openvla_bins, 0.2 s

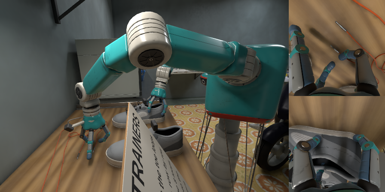R 55 82 758, -23 97 -1, 81 18 -56, 91, tips 0 -57 123, 59 0 124, 0 48 123, -54 0 123. L -190 185 556, 3 96 29, -100 5 -8, 16, tips 0 15 111, 96 0 109, 0 -15 111, -96 0 108. Base. Camera 364, -3 -95 -30

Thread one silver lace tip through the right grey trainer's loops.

128 128 128 128 128 128 155 128 128 128 128 128 128 128 128 128 128 128 128 124 140 129 128 126 127 32 128 128 128 128 128 128 128 128 128 128 128 128 128 128 128
